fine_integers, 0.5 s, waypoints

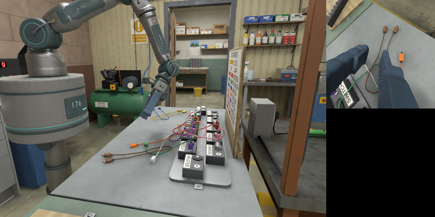R 483 -11 1006, -28 -65 -70, -51 72 -46, 24. Base. Camera 735 -749 1237, -22 94 -25, 97 22 -2
48278,-1096,100586,5681,-24765,8522,2447,0,0,0

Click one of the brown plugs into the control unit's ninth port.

42708,-11122,93287,6778,-21135,4011,2445,19,3,-2
